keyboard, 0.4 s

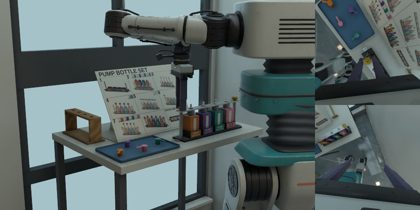R 575 45 1566, 0 100 0, 99 0 12, 128. L 91 329 1529, 0 100 0, -25 0 97, 35. Base. Camera 465, 0 21 98, 100 0 0

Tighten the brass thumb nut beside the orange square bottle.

L> w1 x35
